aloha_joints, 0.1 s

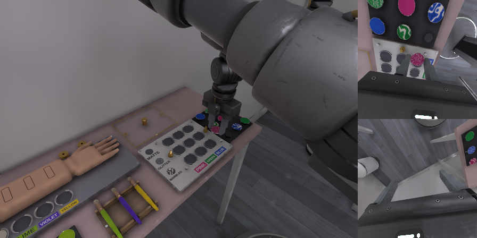R joints 120 36 -117 109 -75 21 159, 505 -280 229, 0 0 -100, 0 100 0, 110. L joints 105 15 -126 120 -56 -2 -64, 426 139 63, 0 0 -100, -96 -27 -1, 36. Torso joints 719. Base. Camera 20 497 521, 69 -37 -63, -45 -89 2
[1.828, 0.253, -2.194, 2.088, -0.970, -0.043, -1.124, 0.32, 2.102, 0.633, -2.033, 1.894, -1.311, 0.359, 2.780, 1.00, 0.719, 0.000, 0.000, 0.000]

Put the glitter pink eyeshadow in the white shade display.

[1.821, 0.427, -2.198, 2.123, -1.008, -0.060, -1.262, 0.30, 2.102, 0.634, -2.034, 1.895, -1.311, 0.359, 2.780, 1.00, 0.719, 0.000, 0.000, 0.000]
